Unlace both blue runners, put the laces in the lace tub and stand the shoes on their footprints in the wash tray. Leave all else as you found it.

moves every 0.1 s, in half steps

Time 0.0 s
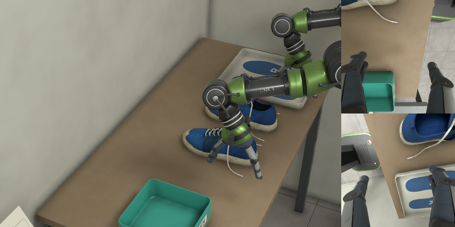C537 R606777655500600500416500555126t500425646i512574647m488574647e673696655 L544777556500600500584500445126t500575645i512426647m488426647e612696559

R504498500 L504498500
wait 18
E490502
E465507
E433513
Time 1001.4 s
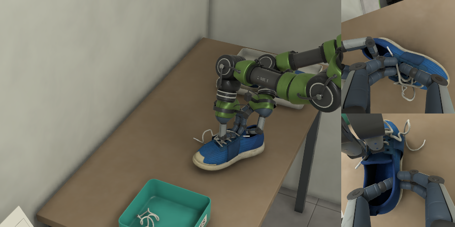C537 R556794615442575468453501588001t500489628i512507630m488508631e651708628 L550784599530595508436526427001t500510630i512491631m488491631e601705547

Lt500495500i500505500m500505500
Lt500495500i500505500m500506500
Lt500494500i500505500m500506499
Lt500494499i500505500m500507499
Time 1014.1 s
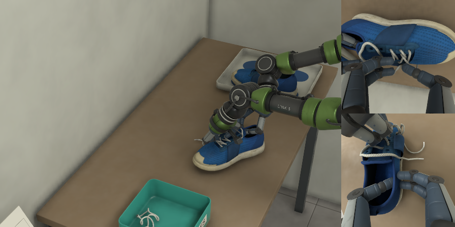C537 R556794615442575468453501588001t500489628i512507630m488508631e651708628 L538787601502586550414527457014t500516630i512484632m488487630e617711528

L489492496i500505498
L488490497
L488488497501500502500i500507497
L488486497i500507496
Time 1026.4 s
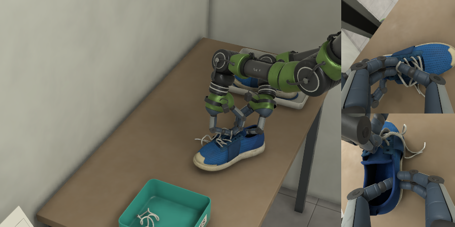C537 R557794615442575468453501588001t500489628i512506630m488508631e652708628 L547784599538588471408533480000t500507630i512492631m488492631e595700557

Lt500494500i500505500m500506500
Lt500494499i500505500m500506499
Lt500499498i500506499m500507498
Lt500495497i500503498m500504498
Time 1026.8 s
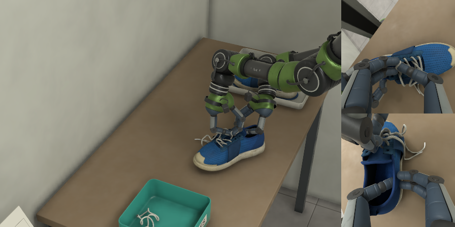C537 R557794615442575468453501588001t500489628i512506630m488508631e652708628 L547784599538588471408533480000t500506632i512494632m488494633e595700557

Lt500488492i500508495m500509495
Lt500482487i500511492m500512491
Lt500480484i500514490m500515489
Lm500514490
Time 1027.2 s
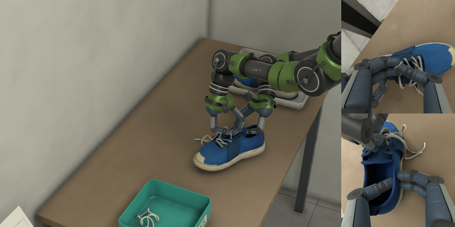C537 R557794615442575468452501588001t500489628i512506630m488508631e652708628 L547784599538588471408533480000t500503629i512495630m488495631e595700557

hold
Lt500484487i500513492
hold
Lm500513492
L500496500
L500494500
L499492498
L498488495
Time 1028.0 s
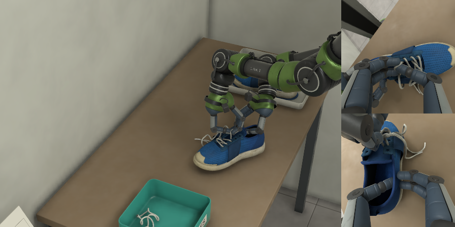C537 R557794615442575468452501588001t500489628i512507630m488508631e652708628 L547783599538588471408533480000t500503629i512496630m488496630e595700557

L495484489
L493480484
L489478476
L486478465
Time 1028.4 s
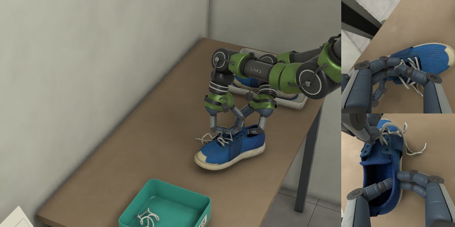C537 R557794615442574467452501587001t500489628i512506629m488508631e652708628 L546781597538588471408533480000t500502629i512496630m488496631e596701555

L485480461
L489484470
hold
L491488489
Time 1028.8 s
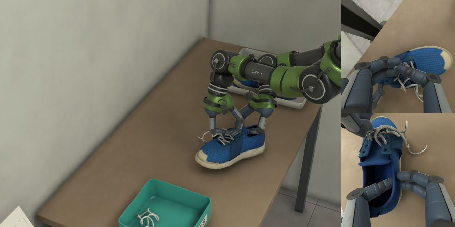C537 R557794615441574467451500587001t500489628i512506629m488507631e652708628 L546780594538588472408533480000t500502629i512496630m488496630e597703552

hold
hold
hold
hold
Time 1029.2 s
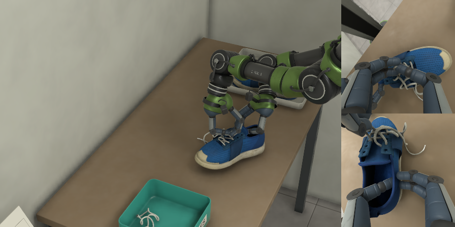C537 R557794615442574467451500587001t500489628i512506629m488508631e652708627 L545780594538588472408533480000t500502629i512496630m488496630e597703551

hold
hold
hold
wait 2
L494498496
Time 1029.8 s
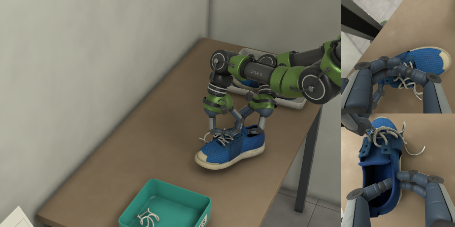C537 R557794615442574467452500587001t500489628i512506629m488508631e652708627 L545780593538588472408533480000t500502629i512496630m488496630e597703551

L496504500
L496508502
L498512505
hold
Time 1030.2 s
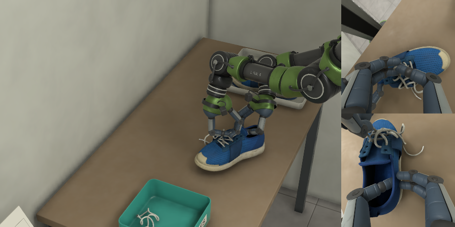C537 R556794614442575468452500588001t500489628i512505630m488508631e652708627 L545782593538588472408533480000t500502629i512496630m488496630e596702552

hold
hold
hold
hold
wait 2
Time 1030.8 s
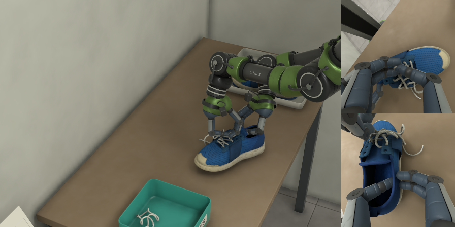C537 R556794615442575468453501588001t500489628i512505630m488508631e652708628 L545782594538588472408533480000t500502629i512497630m488496630e596702553

hold
Lt500486488
L501500502t500494493i500504496m500505495
Lt500511499i500490500m500491499
Lt500522501i500483501m500486500
Lt500523502i500483501m500479501
Lt500522501i500484501m500482501
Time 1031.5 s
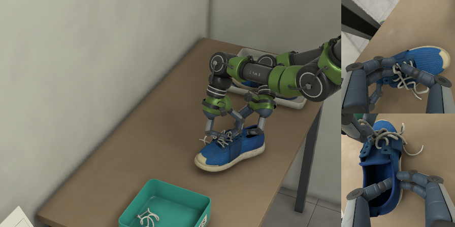C537 R556794615442575468453501588001t500489628i512505630m488508631e652708628 L545783594538588471408533480017t500518629i512484630m488484630e596702553

Lt500509501m500490501
Lt500503501i500495501
Lt500498500
L503500503t500498500m500501500
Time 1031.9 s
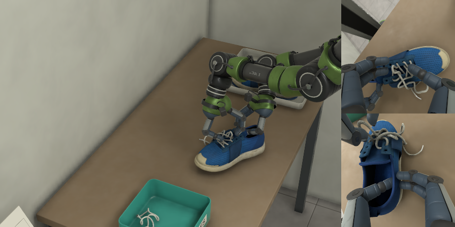C537 R556794615442575468453501588001t500489628i512505630m488508631e652708628 L544783594538588472408533480035t500527630i512475631m488474631e596702553

L506496504
L507482510
L507466515502498499500
L500458520507492501500
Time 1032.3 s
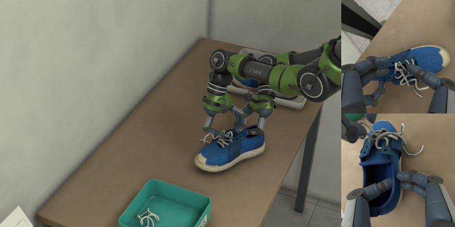C537 R556794615442575468453501588001t500489628i512505630m488508631e652708628 L545781595538588472408533480034t500526629i512475631m488475631e596702553

L493460523512482503500
L488468523520472504500
L487476524524464505500
L486482522528460505500
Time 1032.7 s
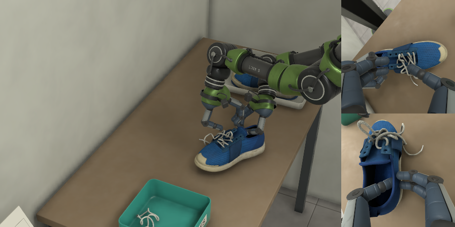C537 R556794615442575468453501588001t500489628i512505630m488508631e652708628 L543775599539591488411534470034t500526629i512475631m488475631e597703551

L487484524528458505500
L488486521528458505500
L488486521528460505500
L491490515521472504500
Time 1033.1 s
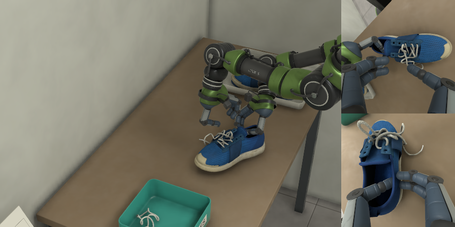C537 R556794615442575468453501588001t500489628i512505630m488508631e652708628 L541773603537593508417537457034t500526629i512475631m488475631e598704547

L496494511
hold
hold
L501498502
hold
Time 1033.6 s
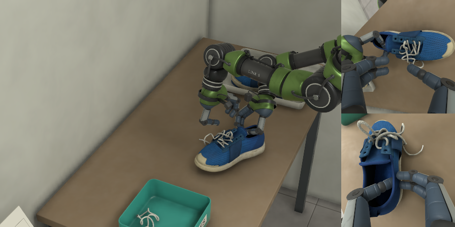C537 R556794615442575468453501588001t500489628i512505630m488508631e652708628 L540772604536592516420539454034t500526629i512475631m488475631e598705546

L503502501503506501500t500492500i500509500m500508500
L503508501510518498500t500496499i500502499m500501499
L503516501516532497500t500492496i500506497m500505498
L504518500521540497500t500495500i500505500m500505500
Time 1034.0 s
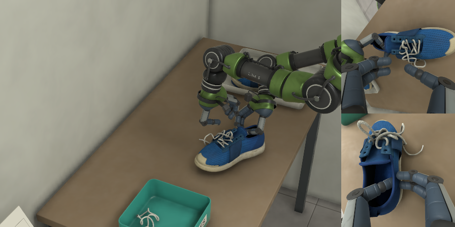C537 R556794615442575468453501588001t500489628i512505630m488508631e652708628 L541774604538591517416542465023t500519628i512480629m488479629e598705545

L504520500521542497500i500504501m500504501
L504520500521542497500i500504501m500504501
L503520501523542496500t500497501i500504500m500504500
L503520501523542496500t500496499i500503499m500503499
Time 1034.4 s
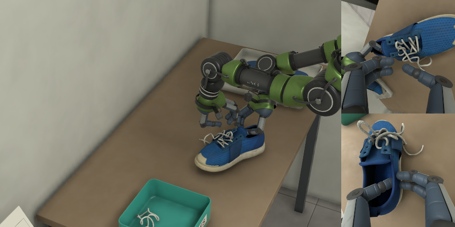C537 R556794615442575468453501588001t500489628i512505630m488508631e652708628 L541777604544588518412546490014t500516629i512485630m488484630e599705543

L503520503523542496500t500490494i500508496m500507496
L503520503522542499500t500498499i500502500m500501500
L508522503519536498500t500495497i500505498m500505498
L512526503514528498500t500504503i500498502m500499502
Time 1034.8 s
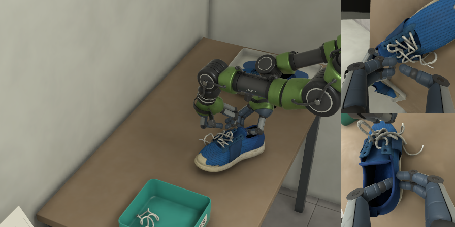C537 R556794615442575468453501588001t500489628i512505630m488508631e652708628 L542780605549585517413547513005t500511627i512489629m488488629e597705543

L518532505510518498500
L520534506t500504503
L520530506m500499501
hold
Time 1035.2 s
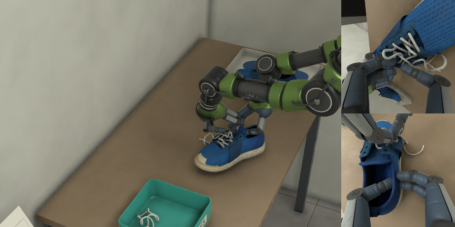C537 R556794615442575468453501588001t500489628i512505630m488508631e652708628 L545785605551584517415548522009t500514629i512488630m488487630e597705543

L508510503
L505504502
Lt500501501
hold
